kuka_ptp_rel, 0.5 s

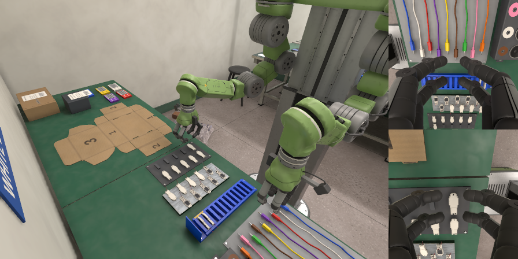R joints 16 -38 84 59 131 133 -65, 416 -291 49, 0 0 -100, -100 0 0, 27, tips 19 -22 131, 18 21 131, -18 22 131, -18 -21 130. L joints -3 -11 85 45 105 165 -72, 505 172 163, 0 0 -100, 100 0 0, 18, tips 18 17 147, 18 -17 146, -18 -17 146, -18 17 146. Torso joints 672. Base. Camera 897 277 636, -55 -60 -59, -75 66 2

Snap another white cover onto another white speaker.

R: PTP_REL {A1 -0.23, A2 2.29, A3 -7.12, A4 0.95, A5 4.22, A6 -6.54, A7 4.46}
L: PTP_REL {A1 0.02, A2 -0.05, A3 0.02, A4 0.04, A5 0.01, A6 0.00, A7 -0.01}
L: GRIP(18.3)
